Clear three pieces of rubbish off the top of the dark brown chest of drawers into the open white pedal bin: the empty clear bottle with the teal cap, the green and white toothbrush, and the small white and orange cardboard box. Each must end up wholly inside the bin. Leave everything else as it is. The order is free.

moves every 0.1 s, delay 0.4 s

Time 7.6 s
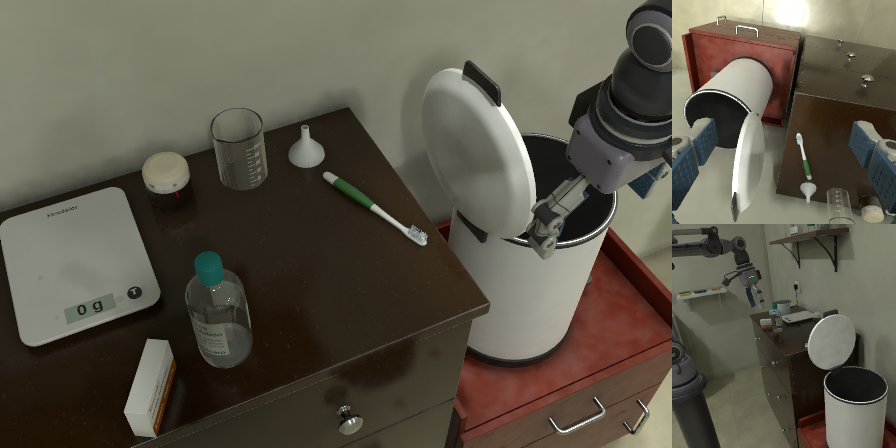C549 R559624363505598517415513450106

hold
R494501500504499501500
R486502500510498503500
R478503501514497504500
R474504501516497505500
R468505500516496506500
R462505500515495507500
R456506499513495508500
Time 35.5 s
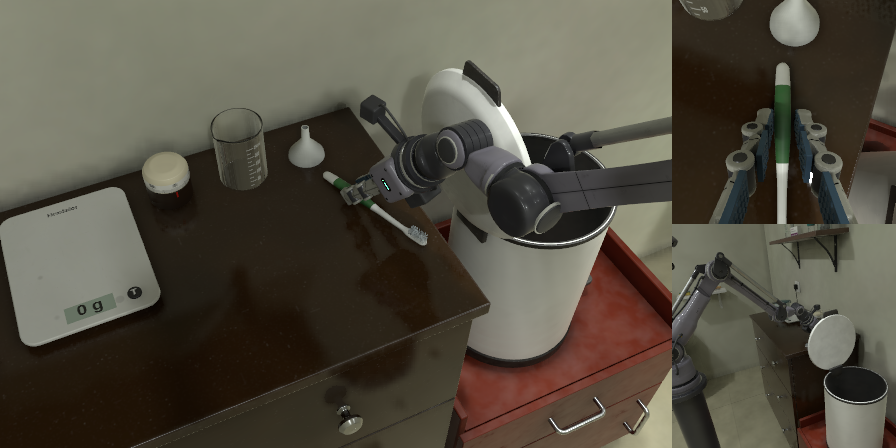C549 R509680429454576546571500570014

R500479500
R500457500
R500448500
R500450500
R500468500
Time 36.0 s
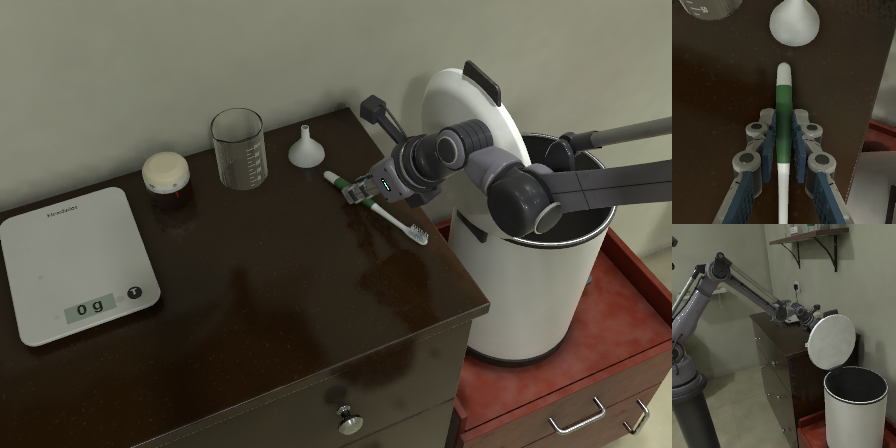C549 R509677429454576546571500570014

hold
R500498501
hold
R501497501
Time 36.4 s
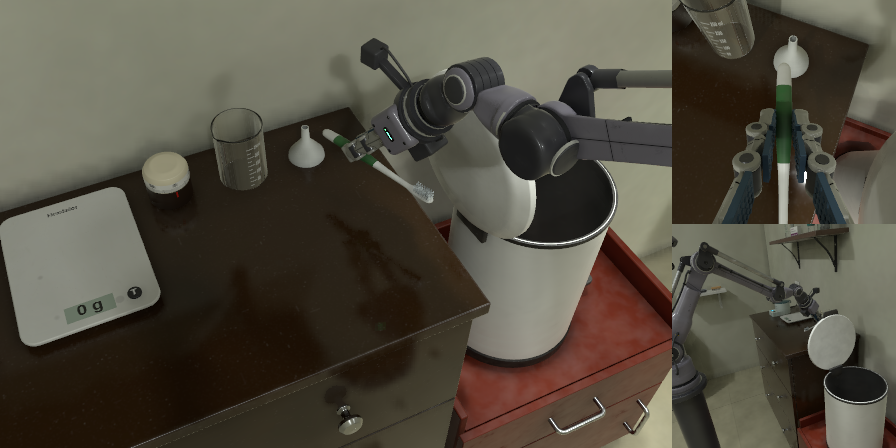C549 R509658428455576546571500570014

R507484507499502502500
R515469514498505503500
R521461519497507504500
R525459521497507504500
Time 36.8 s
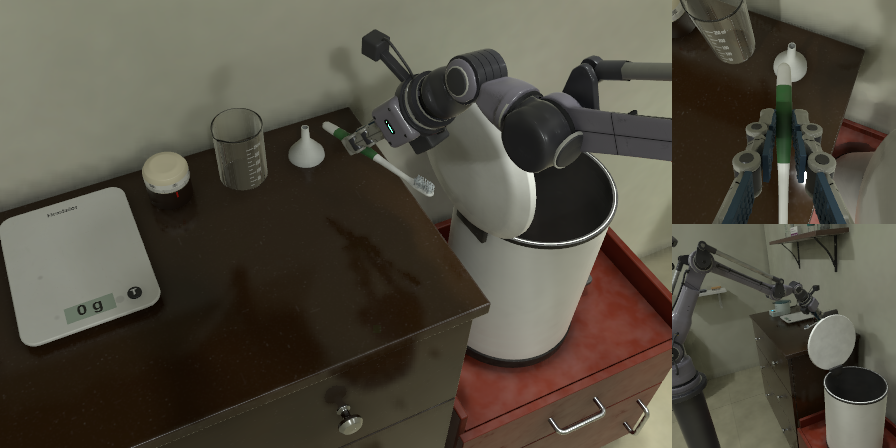C549 R509657429454576546571500570014

R529460522497507504500
R532464523496508504500
R537469524496509505500
R541476525496509505500
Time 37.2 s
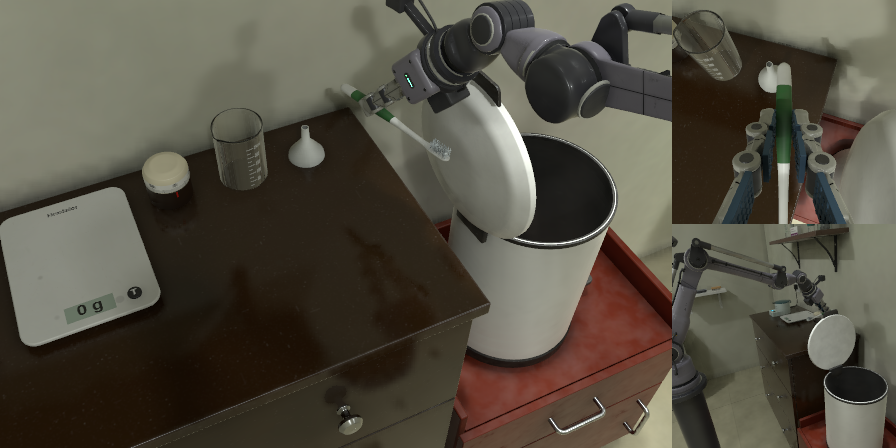C549 R517641436455576547577507564014

R544488525496510505500
R545500525496510505500
R542515521496510505500
R538529517495511504500
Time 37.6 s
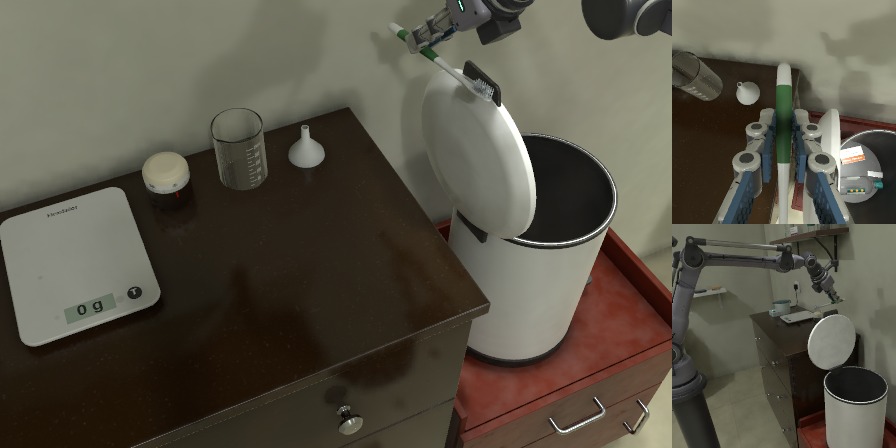C549 R533628446455576548583516553014

R532539513495510503500
R527545510495509503500
R523549506495509502500
R520550504495508501500
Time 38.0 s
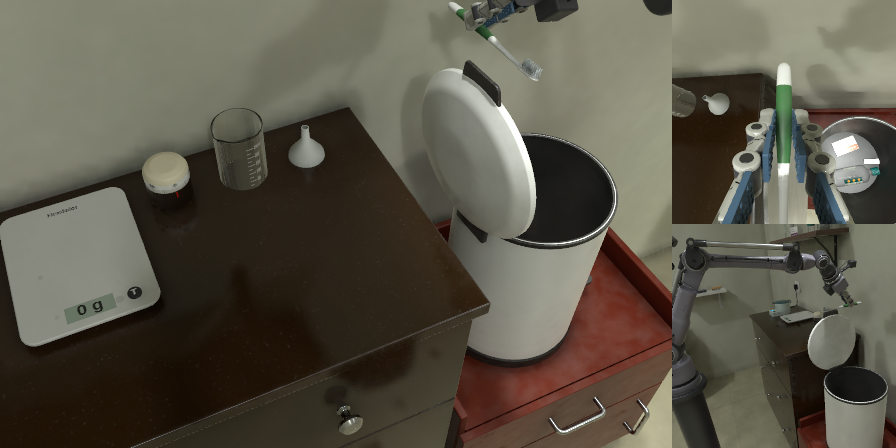C549 R552633455457576550589526538014

R517551502494507501500
R516552501493507500500
R515552501492507499500
R515551501491507499500
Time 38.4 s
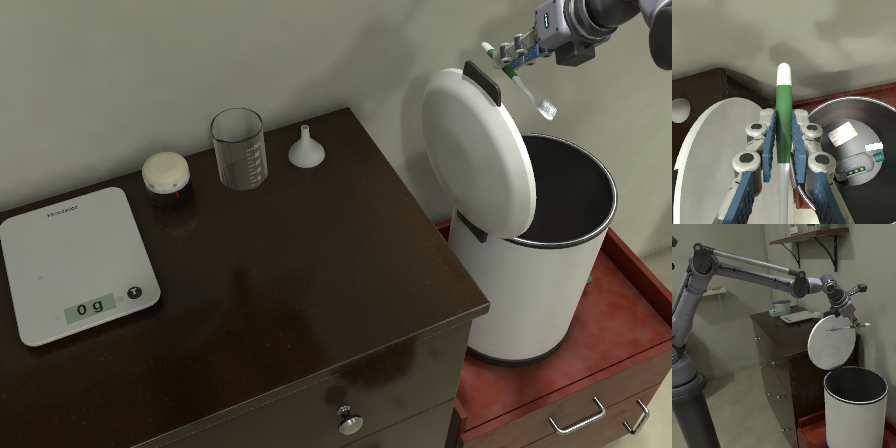C549 R562654459461577550592531524014

R515552502491507499500
R514552502490507498500
R513552503489507497500
R512552505489507496500
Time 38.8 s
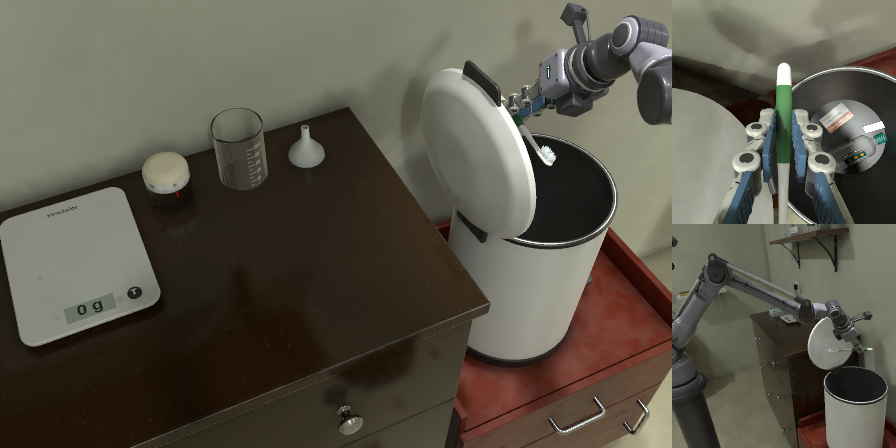C549 R569677459466583545594533510014

R511552505488507496500
R510552505488507496500
R510549505489507496500
R508544505490506496500
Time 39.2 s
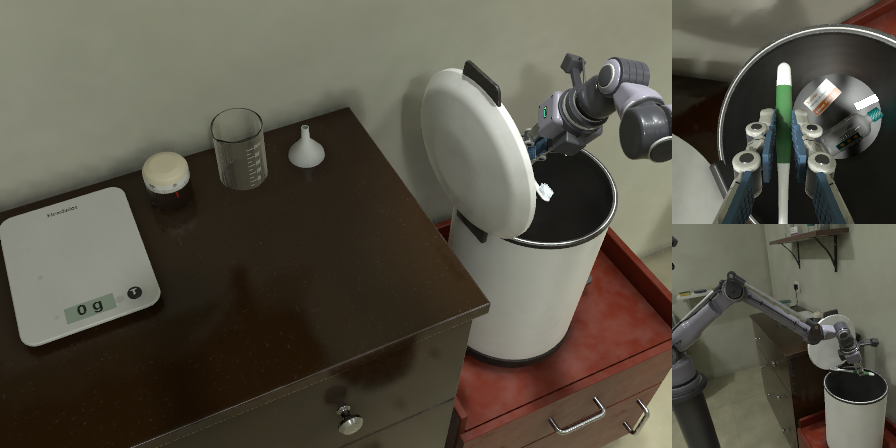C549 R575700461473590535595530495014

R506535504492504497500
R504524502495503498500
R503512501498502499500
hold
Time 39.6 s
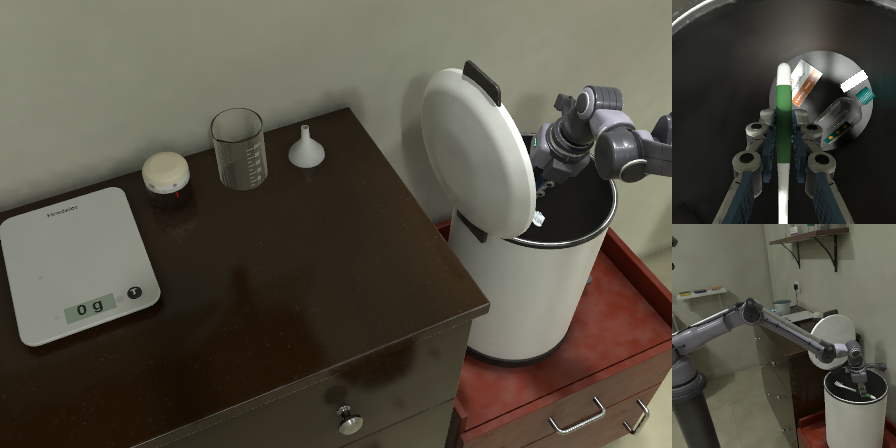C549 R579722463481596521595523480014

hold
hold
hold
R499500500500500500537
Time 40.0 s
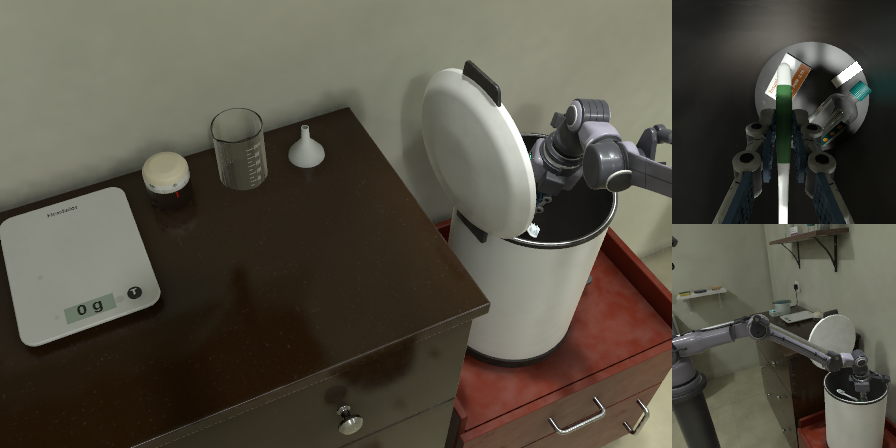C549 R581729463484597517595520476014

hold
hold
hold
hold
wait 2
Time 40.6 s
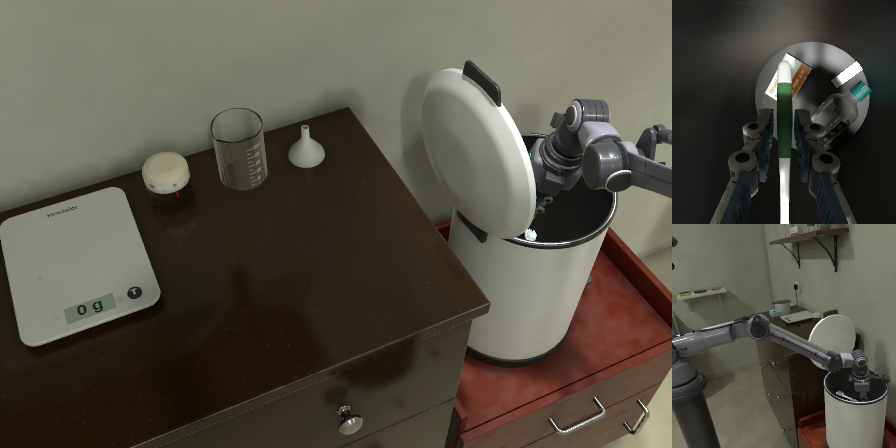C549 R580729463484597517595520476038

hold
hold
hold
hold
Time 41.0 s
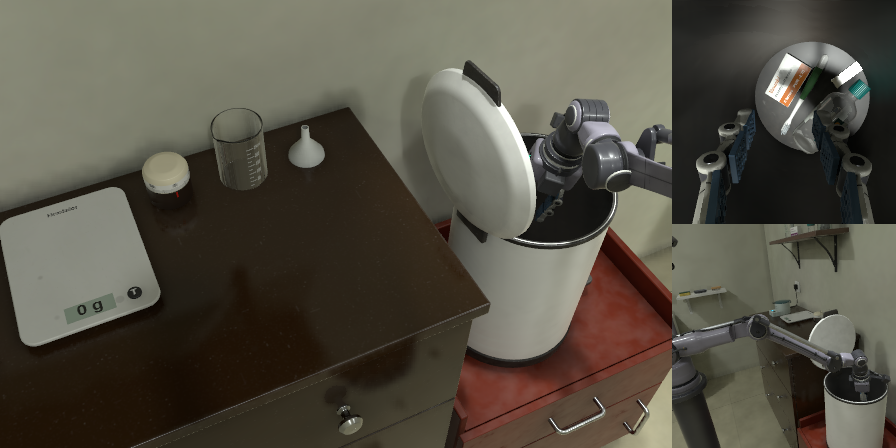C549 R580729463484597517595520476051

R501482500506501502500
R502463499512502504500
R503453496515502506500
R502450496516502506500
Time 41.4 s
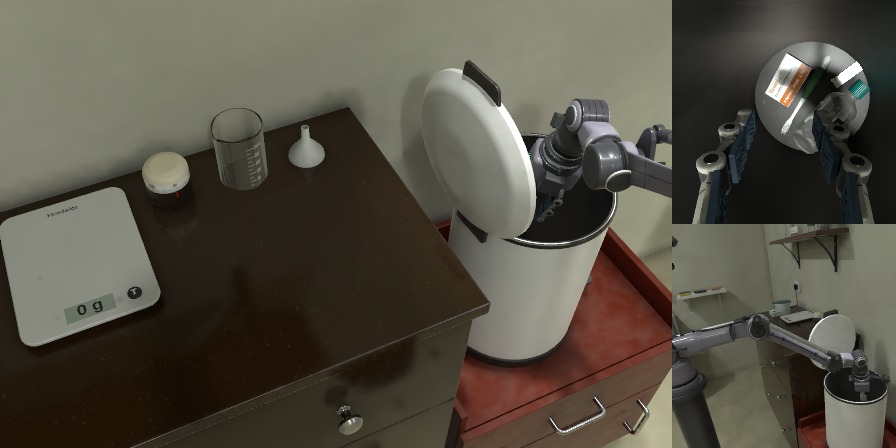C549 R580729463484597517595520476051

R503448496515502505500
R503448496514502504540
R503448497511502503540
R502449499509501502540
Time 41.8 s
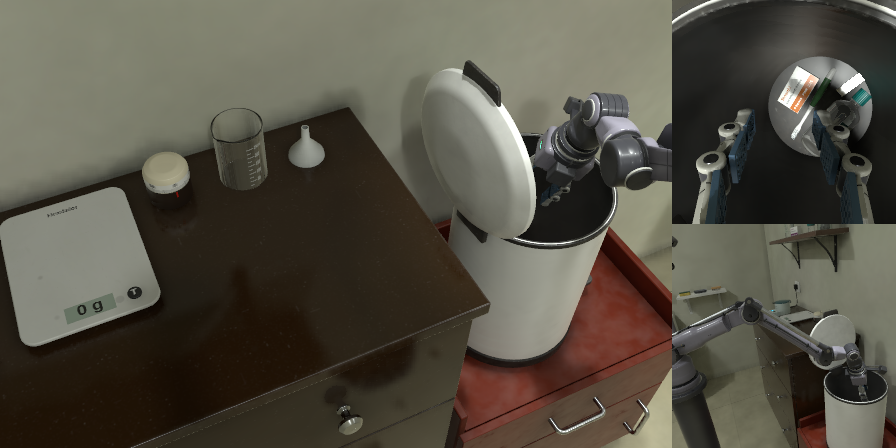C549 R581713462478591534593531478051

R503454500506501501540
R503462500503501500519
R501478501
R500493501
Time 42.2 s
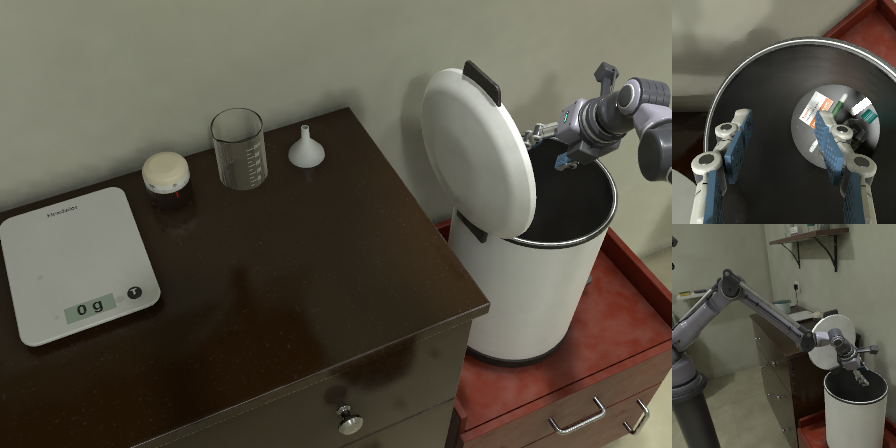C549 R582690461475582552590539483075

hold
hold
hold
hold
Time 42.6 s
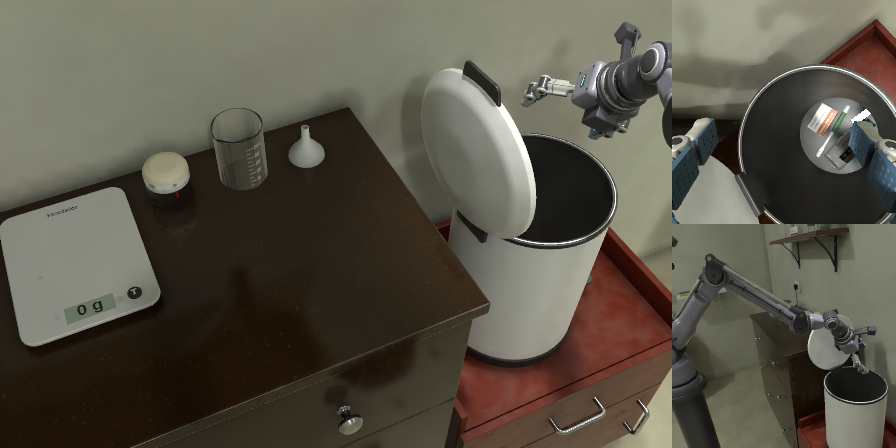C549 R583676461475580555590540483106

hold
hold
hold
hold
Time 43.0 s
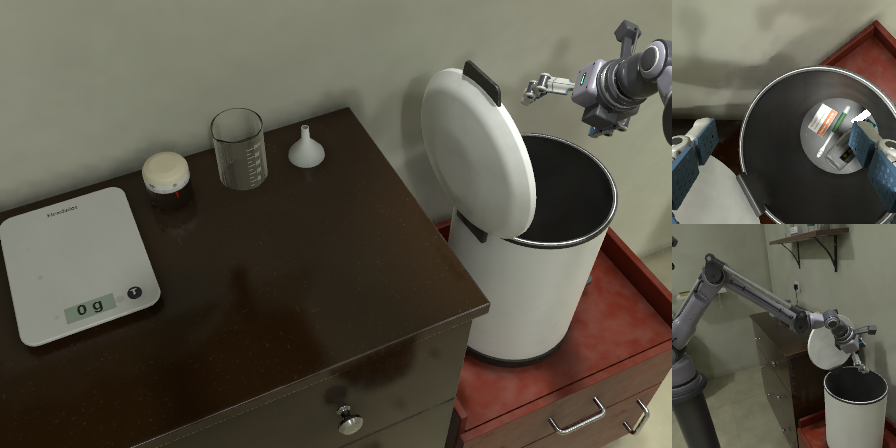C549 R583676461475579555590540484106

hold
hold
hold
hold
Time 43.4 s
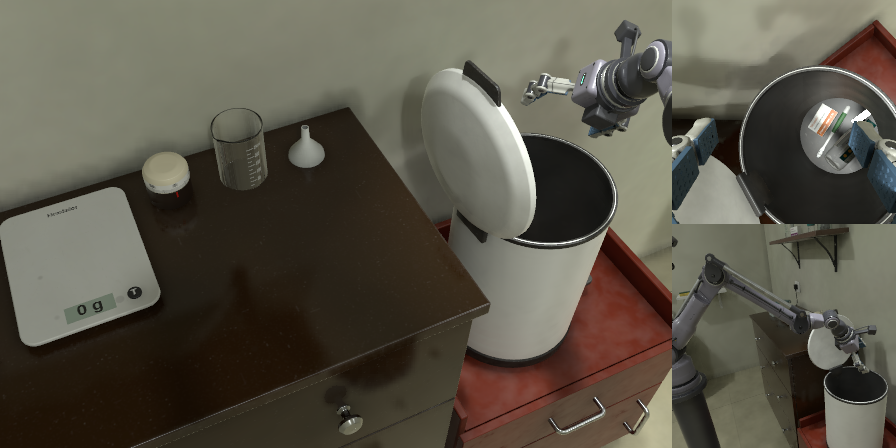C549 R583676461475579555590540484106

done
